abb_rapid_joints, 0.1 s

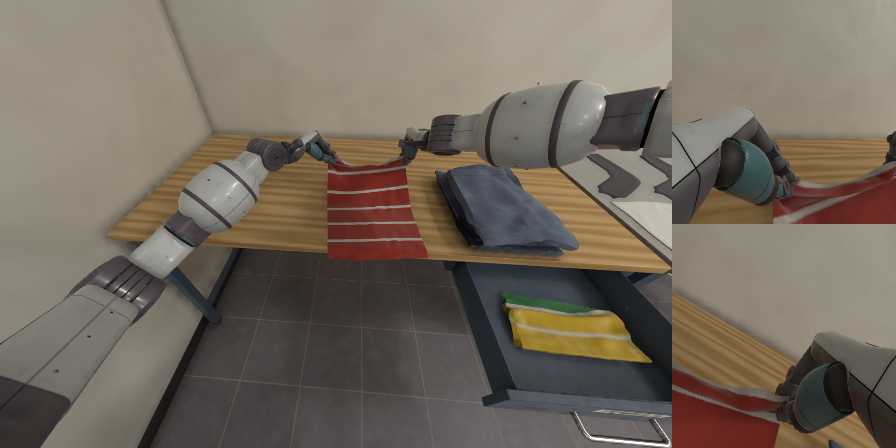R joints -44 143 57 87 39 -36 89, 980 -176 926, 34 8 -94, 94 1 34, 0, tips 19 53 153, 32 63 155, 7 62 153. L joints 80 32 -41 85 58 -36 38, 957 84 930, 26 -70 -67, -94 -3 -34, 0, tips 18 -52 154, 29 -64 155, 5 -64 155. Torso joints 377. Base. Head 5 45. Camera 235 7 1329, 70 6 -71, 9 -100 0
T_ROB_R: MoveAbsJ [-44.3,143.3,57.0,86.6,38.8,-35.6,88.9], vmax, fine, tool0;
T_ROB_R: g_MoveTo 0.0;
T_ROB_R: Set_thumb [18.5,53.0,152.8];
T_ROB_R: Set_index [31.6,63.3,155.2];
T_ROB_R: Set_middle [6.6,62.0,153.1];
T_ROB_L: MoveAbsJ [79.8,32.5,-40.6,84.6,58.1,-35.8,38.4], vmax, fine, tool0;
T_ROB_L: g_MoveTo 0.0;
T_ROB_L: Set_thumb [18.4,-51.8,154.0];
T_ROB_L: Set_index [29.3,-63.7,155.1];
T_ROB_L: Set_middle [5.1,-64.3,155.4];
Set_torso [376.7];
Set_base [0.0,0.0,0.0];
Set_head [5.0,45.0];

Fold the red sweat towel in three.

T_ROB_R: MoveAbsJ [-44.3,143.1,57.0,87.0,38.5,-35.7,89.1], vmax, fine, tool0;
T_ROB_R: Set_thumb [24.9,82.6,140.3];
T_ROB_R: Set_index [28.1,41.0,145.4];
T_ROB_R: Set_middle [6.9,55.1,149.7];
T_ROB_L: MoveAbsJ [78.9,32.5,-40.1,85.6,56.6,-35.5,39.8], vmax, fine, tool0;
T_ROB_L: Set_thumb [24.8,-84.4,140.3];
T_ROB_L: Set_index [28.6,-42.7,145.8];
T_ROB_L: Set_middle [6.5,-53.9,149.7];
